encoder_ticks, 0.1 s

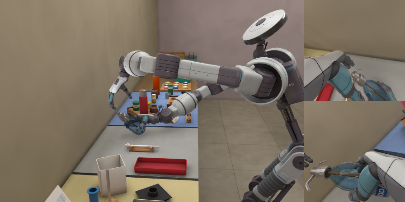R joints 90 18 -97 76 143 23 14, 863 217 85, 19 95 -24, 98 -20 0, 75, tips 14 11 152, 31 108 154, 6 105 154. L joints 132 40 -113 77 88 -83 102, 872 302 285, -9 -32 -94, -40 -85 33, 109, tips 22 7 153, 30 -123 155, 6 -123 155. Torso joints 467. Base. Camera -213 1682 848, 50 -81 -31, -85 -52 -3
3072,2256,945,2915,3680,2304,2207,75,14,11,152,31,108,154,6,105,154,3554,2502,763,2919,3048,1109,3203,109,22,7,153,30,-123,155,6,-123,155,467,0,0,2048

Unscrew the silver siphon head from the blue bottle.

3061,2257,959,2914,3662,2300,2217,60,22,49,147,29,80,152,6,96,152,3523,2503,775,2860,3099,1079,3279,109,21,7,153,30,-123,155,6,-123,155,467,0,0,2048
